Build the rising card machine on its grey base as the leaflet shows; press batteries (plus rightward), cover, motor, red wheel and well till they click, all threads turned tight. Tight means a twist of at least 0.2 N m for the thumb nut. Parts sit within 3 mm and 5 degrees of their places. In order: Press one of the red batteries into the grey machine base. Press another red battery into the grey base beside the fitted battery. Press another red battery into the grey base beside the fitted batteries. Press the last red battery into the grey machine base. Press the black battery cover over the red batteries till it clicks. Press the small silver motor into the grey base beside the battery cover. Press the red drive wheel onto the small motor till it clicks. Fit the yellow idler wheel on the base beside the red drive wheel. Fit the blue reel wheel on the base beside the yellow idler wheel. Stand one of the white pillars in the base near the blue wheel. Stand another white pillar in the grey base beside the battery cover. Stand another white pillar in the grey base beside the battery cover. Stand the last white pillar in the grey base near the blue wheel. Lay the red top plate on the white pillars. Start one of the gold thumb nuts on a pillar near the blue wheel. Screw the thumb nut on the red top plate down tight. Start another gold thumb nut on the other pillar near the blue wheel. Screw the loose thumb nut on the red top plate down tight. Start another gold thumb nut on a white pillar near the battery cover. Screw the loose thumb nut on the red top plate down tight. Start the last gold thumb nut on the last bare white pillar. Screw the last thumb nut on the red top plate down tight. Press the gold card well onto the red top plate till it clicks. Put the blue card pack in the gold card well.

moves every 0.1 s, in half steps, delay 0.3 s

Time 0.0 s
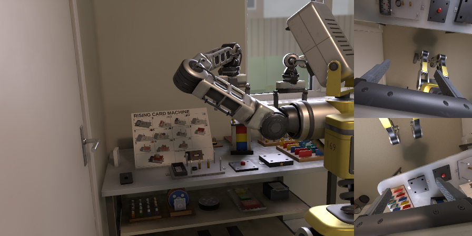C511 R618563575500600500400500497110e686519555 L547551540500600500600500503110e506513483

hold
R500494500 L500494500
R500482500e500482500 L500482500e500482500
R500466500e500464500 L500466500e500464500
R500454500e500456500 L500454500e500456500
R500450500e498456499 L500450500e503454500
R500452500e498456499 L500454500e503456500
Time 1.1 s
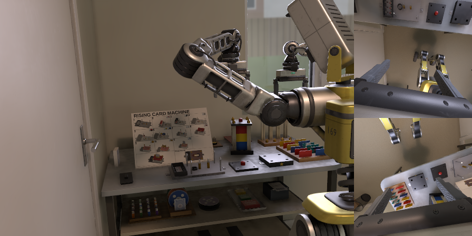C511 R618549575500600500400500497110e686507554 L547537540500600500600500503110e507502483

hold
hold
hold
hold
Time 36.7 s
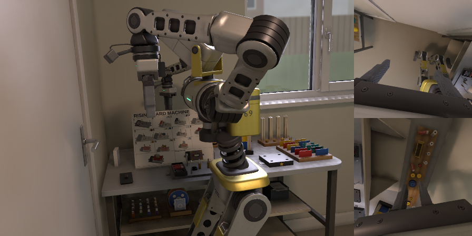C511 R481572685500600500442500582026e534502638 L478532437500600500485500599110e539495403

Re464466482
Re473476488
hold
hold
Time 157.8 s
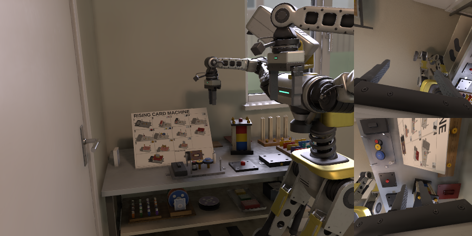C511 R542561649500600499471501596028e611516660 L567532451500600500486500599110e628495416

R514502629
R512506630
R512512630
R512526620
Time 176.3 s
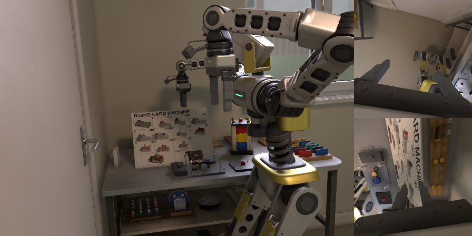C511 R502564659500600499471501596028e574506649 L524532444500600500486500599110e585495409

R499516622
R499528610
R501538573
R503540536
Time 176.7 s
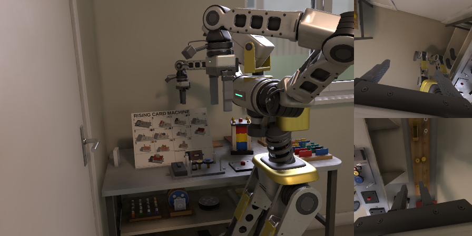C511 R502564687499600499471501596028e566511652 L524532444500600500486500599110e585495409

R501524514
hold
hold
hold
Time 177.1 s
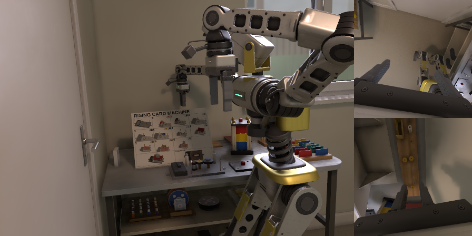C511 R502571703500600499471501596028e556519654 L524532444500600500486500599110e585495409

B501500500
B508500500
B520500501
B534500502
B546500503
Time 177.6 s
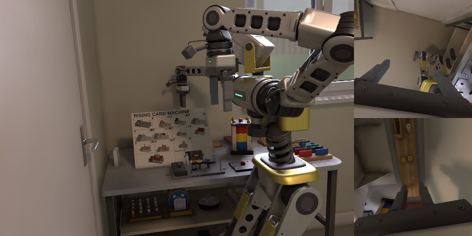C511 R502572703500600500471500596028e555519654 L524532444500600500486500599110e584495409

B554500504
B559500504
B560500503
B557500503
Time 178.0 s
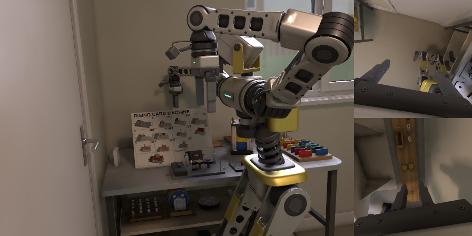C511 R488571701499600500471500596028e541519652 L511532442500600500486500599110e572495408

B551501503
B542501503
B530500502
R503500500 B517500501
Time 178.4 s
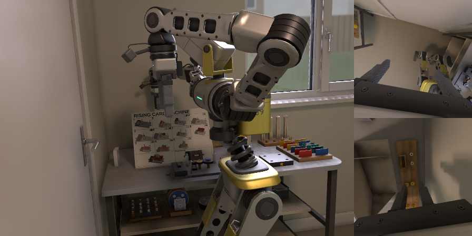C511 R460572696500600500470500595028e514519648 L486533438500600500484500599110e547495404

hold
hold
hold
hold
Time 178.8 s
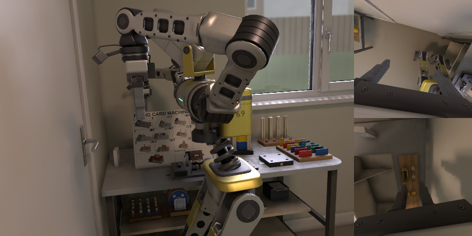C511 R445572693500600500469500595028e499519646 L472533435500600500484500599110e534495401

hold
hold
hold
R501512502
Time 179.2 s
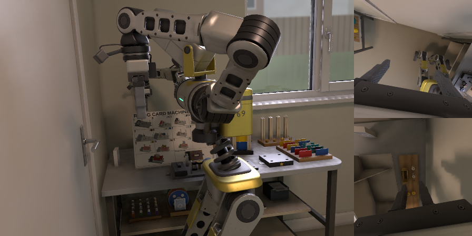C511 R445572693500600500469500595028e500519646 L473532435500600500484500599110e534495401

R501530502
R501564502
R500594500500502500500
R500612500
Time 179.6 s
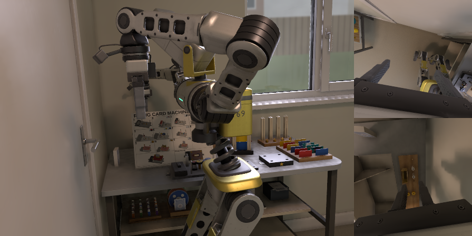C511 R445574693500600500469500595028e500520646 L472533435500600500484500599110e534495401

R500616500500502500500
R500610500
R500600500
R501576502500502500500
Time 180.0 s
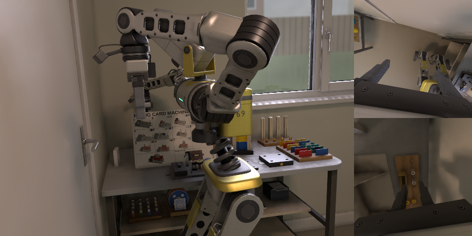C511 R445595693500600500470500595028e499524646 L472532435500600500484500599110e534495401

R500548500
R500522500
hold
hold
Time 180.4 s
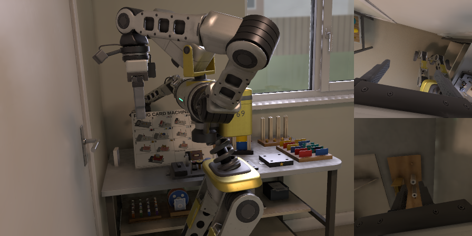C511 R446614694500600500471500596028e493532646 L472532435500600500484500599110e534495401

hold
hold
hold
R503500500
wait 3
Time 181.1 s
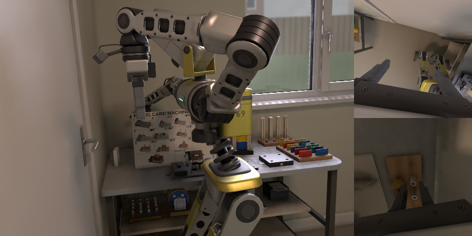C511 R446616693500600500471500596028e493533646 L472532435500600500484500599110e534495401

R498518501
R498536501
R499540498
R500534500
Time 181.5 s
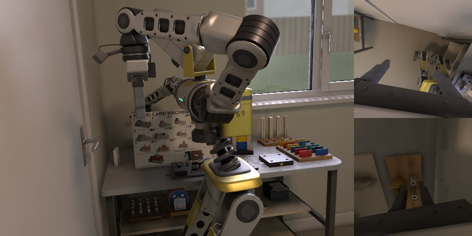C511 R446616694500600500471500596028e493533646 L472532435500600500484500599110e534495401

R500520500
hold
hold
R500500500500500500472
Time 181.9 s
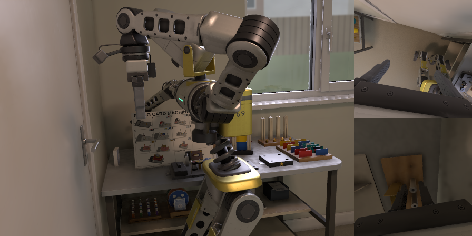C511 R446624694500600500471500596028e490538646 L472532435500600500484500599110e534495401

hold
hold
hold
hold
hold
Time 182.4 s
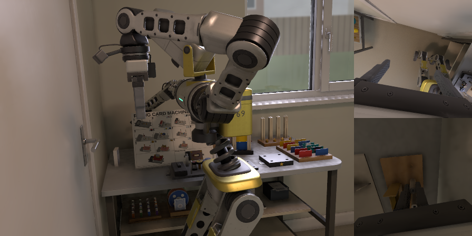C511 R446624694500600500471500596015e490538646 L472532435500600500484500599110e534495401

R500482500
R500462500
R500438500
R499418498
R500402500
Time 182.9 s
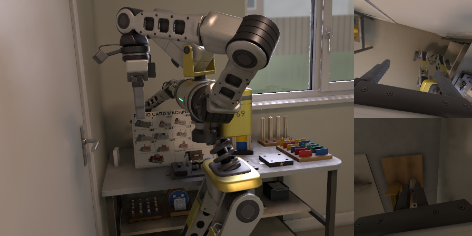C511 R446622694500600500471500596015e490537646 L472532435500600500484500599110e534495401

R500394500
R500390500
R502392499
R502400499e513480498
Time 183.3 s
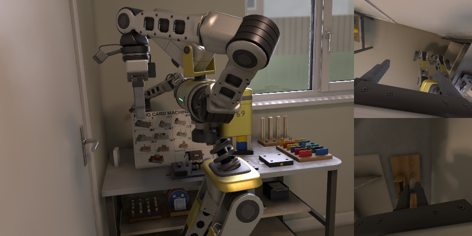C511 R445603694500600500471500596015e495528646 L472532435500600500484500599110e534495401

R501412502e506490498
R500436500
R500460500
R500480500
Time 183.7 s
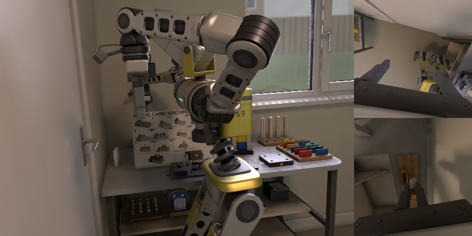C511 R446580694500600500471500596015e500521646 L472533435500600500484500599110e534495401

hold
hold
hold
hold
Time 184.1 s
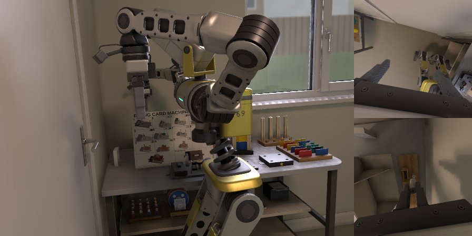C511 R446572694500600500471500596015e500520646 L472533435500600500484500599110e534495401

hold
R500502500
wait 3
B497500500
B489500499
B477500499
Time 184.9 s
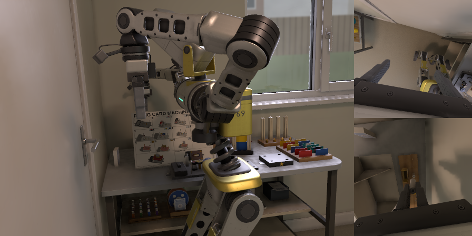C511 R446572694500600500471500596015e500520646 L472532435500600500484500599110e534495401

B465500499
B455500498
B448500497
B442500497
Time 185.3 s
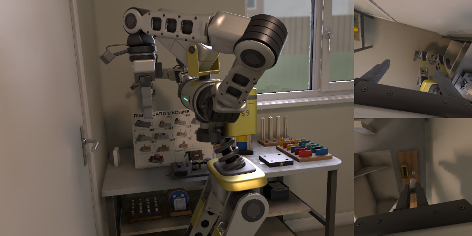C511 R452572695500600500471500596015e505520647 L479533436500600500484500599110e539495402

R500500500 B437500497
B435500497
B436500497
B440500497
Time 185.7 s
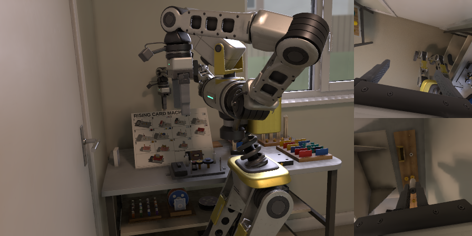C511 R478572699500600500472500596015e528520650 L502533440500600500485500599110e560495406

B445501498
B451501498
B460500498
B470500498
